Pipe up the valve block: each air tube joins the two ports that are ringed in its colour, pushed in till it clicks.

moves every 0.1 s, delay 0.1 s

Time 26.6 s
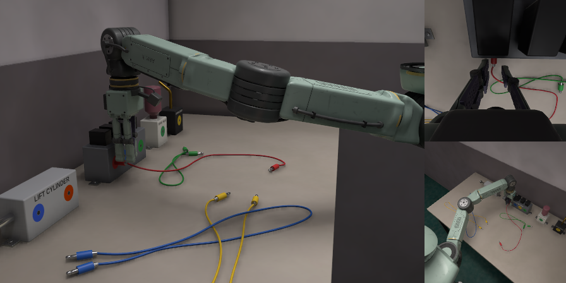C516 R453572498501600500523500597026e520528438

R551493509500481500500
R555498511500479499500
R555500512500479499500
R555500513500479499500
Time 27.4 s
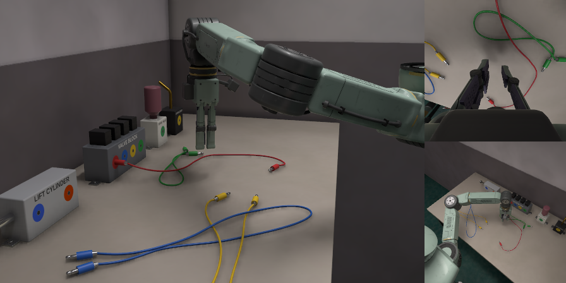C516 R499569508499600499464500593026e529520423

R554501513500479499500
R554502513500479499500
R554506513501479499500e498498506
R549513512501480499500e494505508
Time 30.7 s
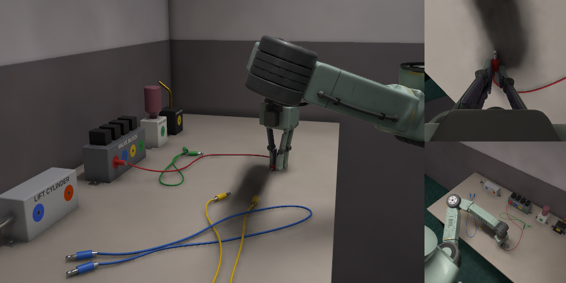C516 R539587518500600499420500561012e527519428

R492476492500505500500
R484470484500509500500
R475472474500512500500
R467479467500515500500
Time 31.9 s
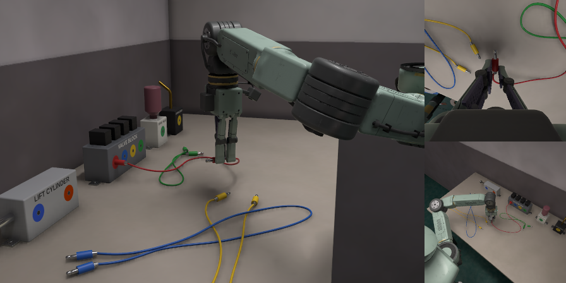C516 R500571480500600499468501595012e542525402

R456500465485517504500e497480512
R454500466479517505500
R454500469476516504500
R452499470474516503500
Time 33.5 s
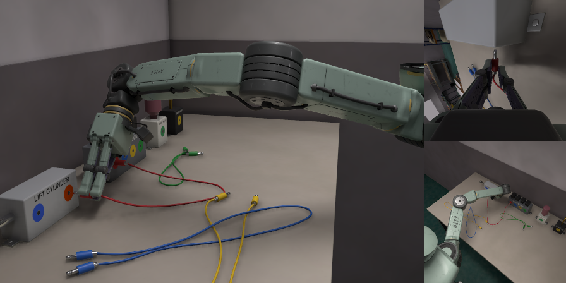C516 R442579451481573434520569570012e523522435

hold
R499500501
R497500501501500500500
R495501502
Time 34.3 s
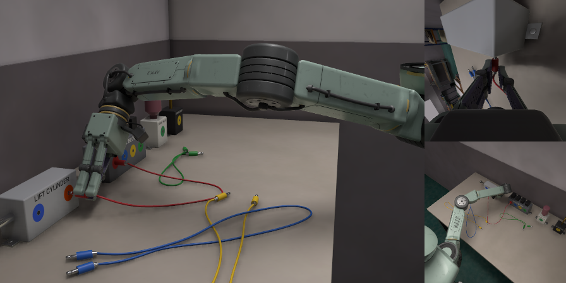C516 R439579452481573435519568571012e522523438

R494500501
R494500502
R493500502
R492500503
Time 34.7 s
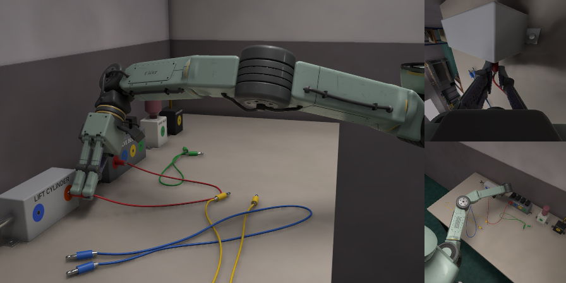C516 R437579452482573434519568571012e521524440

R492500503501502502500
R492500504
R490500505501503503500
R489500506
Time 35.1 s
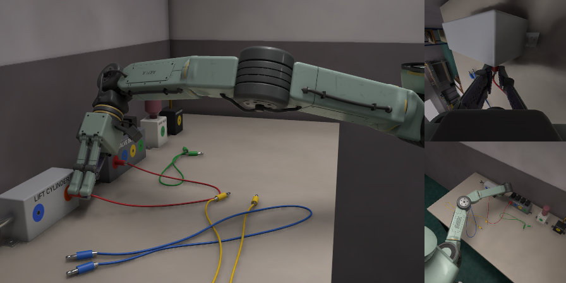C516 R436579453482573435520568571011e521524441

R488500506501503503500
R489500506
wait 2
R494500503501502502500
R497500501500501501500
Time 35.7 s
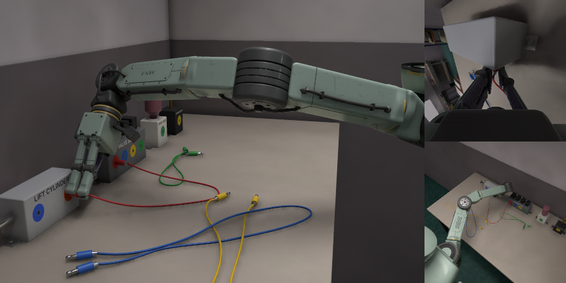C516 R435579453481573435519568571011e520525442

R499500500500501500500
R501500499500500499500
hold
hold
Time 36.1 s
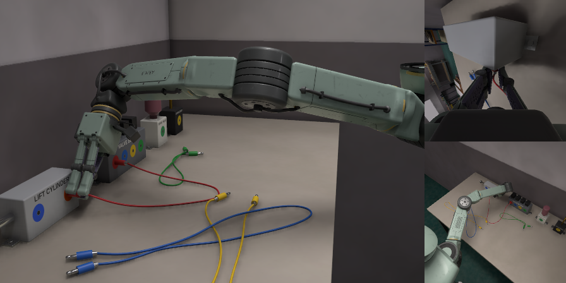C516 R435579453482573435519568571011e520524441

R501500500500500499514
hold
hold
hold
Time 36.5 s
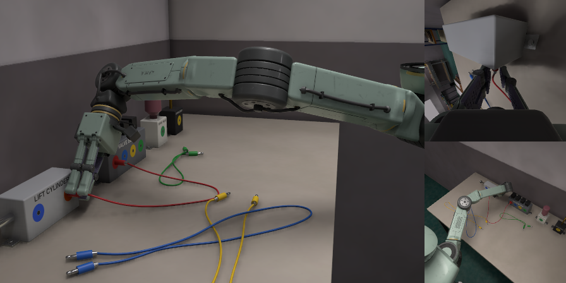C516 R436579453482574435520568571026e520524441

hold
R502495503
R504489504
R509481498504498501500
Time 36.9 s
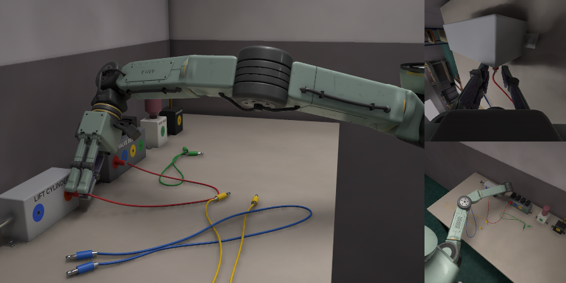C516 R437577454482574435520568571026e521523441

R514478488508495502500
R516482473515491503500
R515490462521488503500e519497452
R512496454523485502500
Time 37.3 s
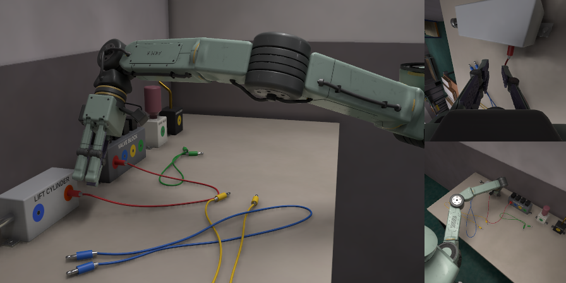C516 R443569444486585449508552585026e528518426

R510500453524484501500
R509503455523484500500
R509505454522484499500
R509512457521484497500
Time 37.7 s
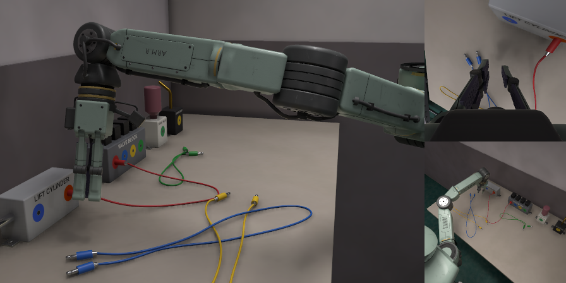C516 R447570424494598479485520597026e536523410

R508517462519485497500
R507519472513490497500
R505517482507494498500
R502512493503497499500
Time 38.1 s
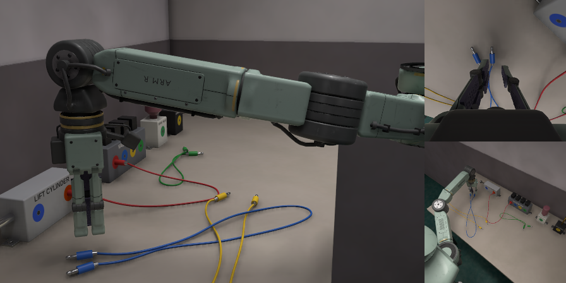C516 R451577411500600500470500595026e540530403

R501507497
R500503500
hold
hold
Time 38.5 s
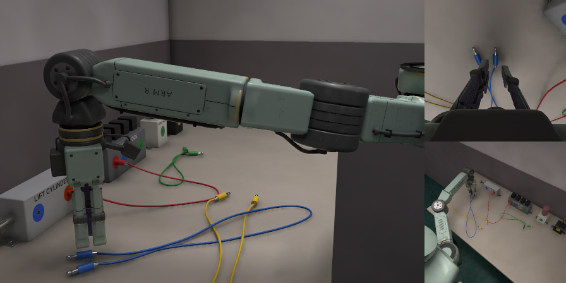C516 R451579410500600501469499595026e540531402

hold
R500506501
R501511501499501500500
R501515500
R500515500
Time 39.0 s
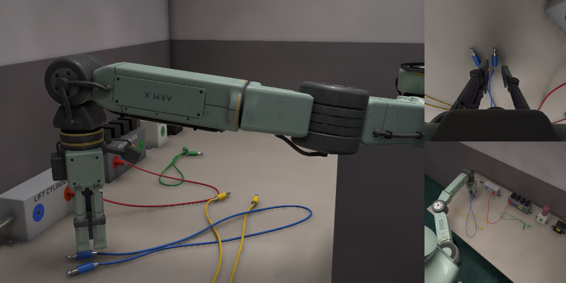C516 R451583411500600500470500595026e540533402

R500512500
R500507500
hold
hold
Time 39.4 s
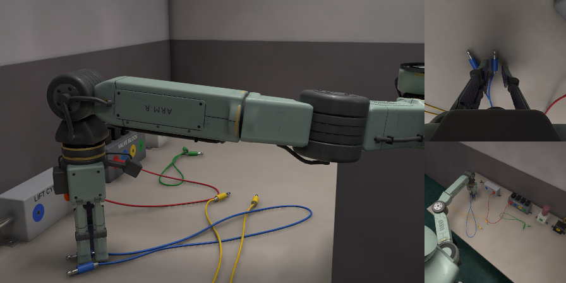C516 R451587411500600500470500595026e540535401

R500500500500500500474
hold
hold
hold
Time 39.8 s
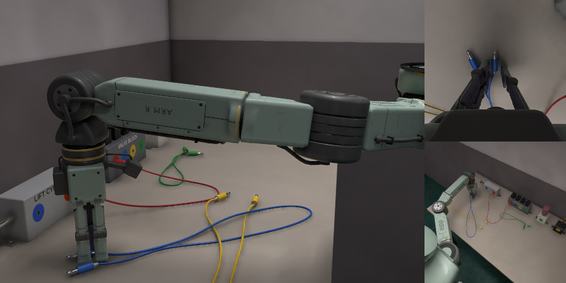C516 R451587411500600500470500595015e540535401

hold
hold
hold
hold
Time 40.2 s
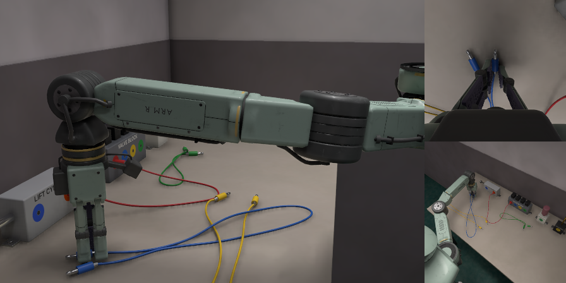C516 R451587411500600500470500595012e540535401

hold
hold
R500493500
R500485501500501500500
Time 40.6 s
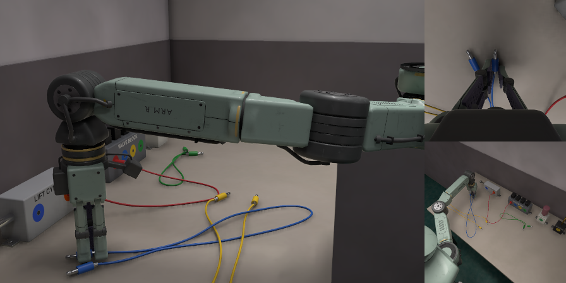C516 R451587411500600500470500595012e540534401

R500475505499505501500
R499470510497509501500
R498471516491513502500
R496479519484516502500
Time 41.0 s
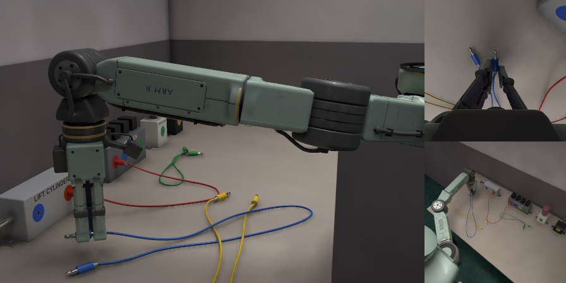C516 R451576414499600496479503598012e540527404

R493491521479517502500
R490503520476517502500
R486511518475517502500
R483514515475515500500
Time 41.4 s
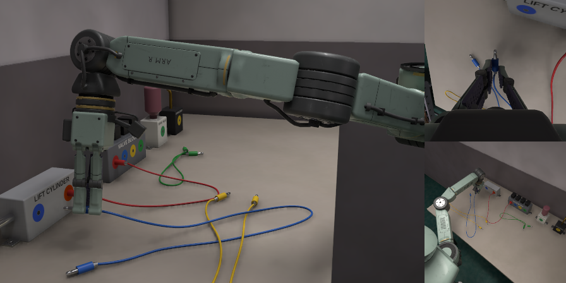C516 R447573422491593465504535593012e536522411

R481513513478513499500
R481511511482511499500
R485507507489506500500
R488503504495503500500
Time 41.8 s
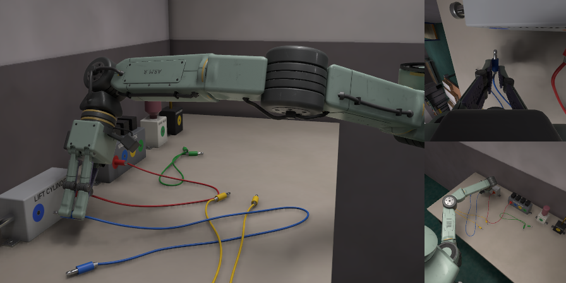C516 R439579428483579441520561576012e528523422

R493500502
R496500501500500500500
R498500501
hold
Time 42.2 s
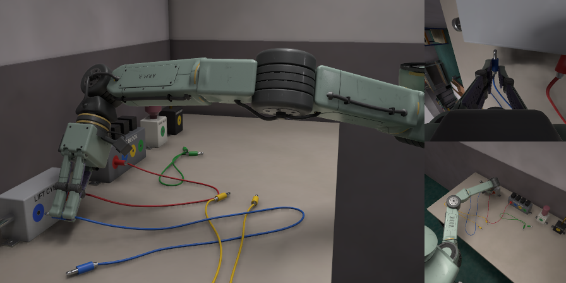C516 R436579428483578439521563575011e527524425

hold
R499500500
R498500500
R496500501
R495500502
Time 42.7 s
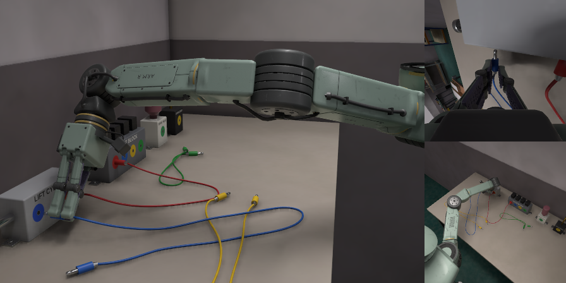C516 R435579428483578439521563575011e526524426

R495500502
R495500502
R495500501
R496500501
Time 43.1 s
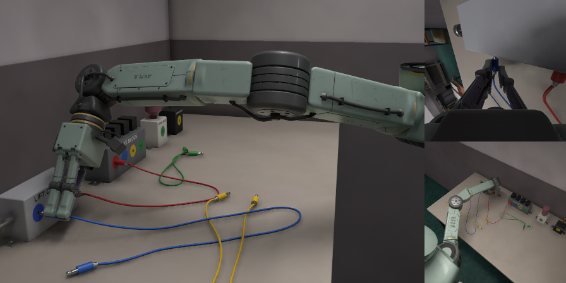C516 R433579429483578439521563575011e525525428

R496500502
R495500502
R494500502500500501500
R493500503
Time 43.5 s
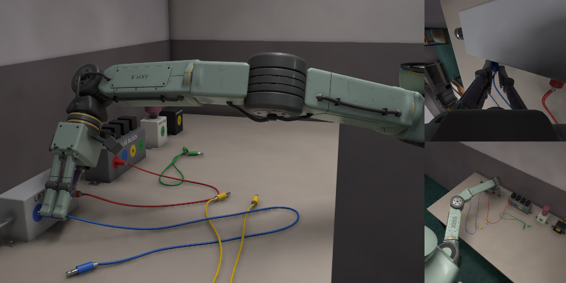C516 R432579429484578439521563575011e524526430

R493500503
R493500504501501501500
R492500504501502502500
R491500505501503503500
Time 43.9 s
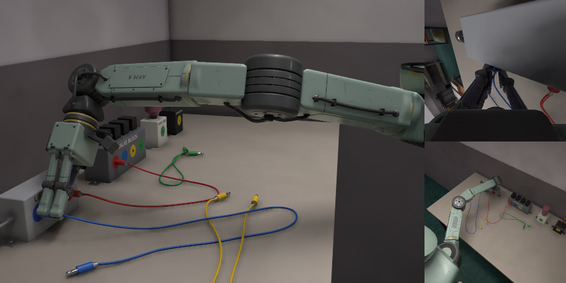C516 R430579430484578439520563575011e523527432

R490500506501504503500
R490499507501503503500
R491499507
hold
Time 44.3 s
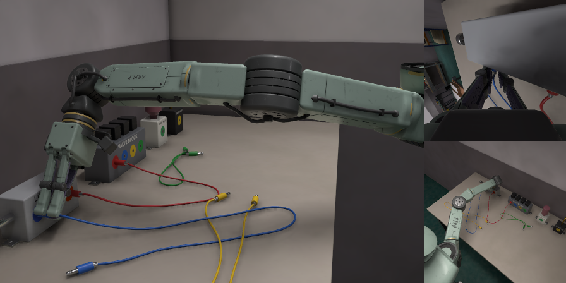C516 R429579430483578439520563575011e523527432

hold
R494500504501502502500
R497500502500501501500
R500500500500501500500
R502500499500500499500
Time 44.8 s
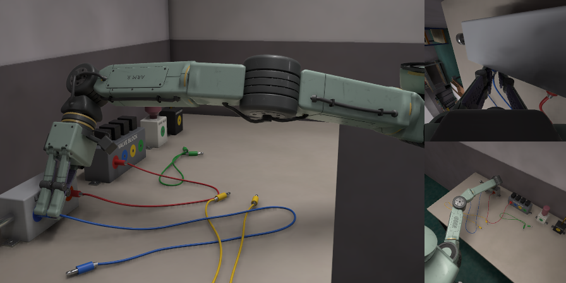C516 R429579430483578439520563575011e523527432

R502500499
hold
hold
R500500500500500500500
hold
hold
hold
R500500500
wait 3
R500500500500500500514
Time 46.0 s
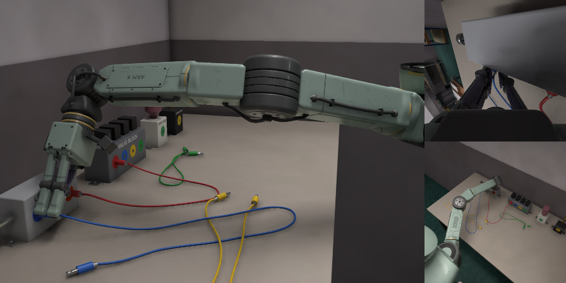C516 R429579430483578439520563575011e523527432

hold
hold
hold
hold
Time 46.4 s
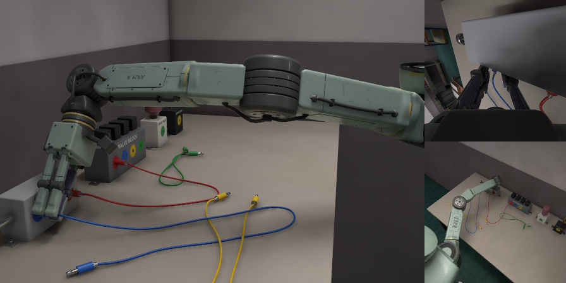C516 R429579430483578439520563575026e523527432

hold
R500499500
R502494502
R506488503501499500500
R511481499504496501500
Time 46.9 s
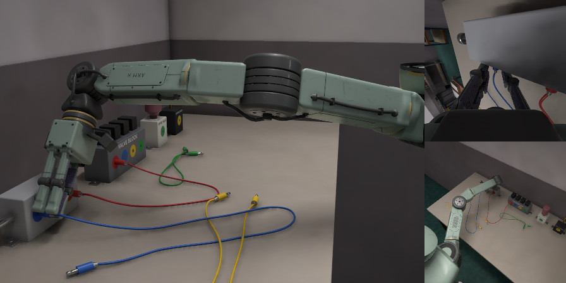C516 R430576431483578440520563575026e523525432

R516479493508492503500
R520483483515486505500
R522491475520480507500
R522497470522477506500
